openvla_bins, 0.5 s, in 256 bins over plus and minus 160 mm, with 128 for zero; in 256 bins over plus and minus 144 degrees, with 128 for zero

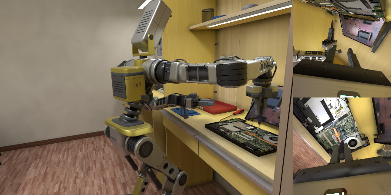R 495 65 831, 5 98 21, 100 -6 3, 13. L 336 27 982, 90 5 -43, 43 -22 87, 36. Base. Camera 399, -5 -97 -22

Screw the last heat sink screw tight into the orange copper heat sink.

127 128 127 125 72 115 1 128 128 128 128 128 128 83 128 128 128
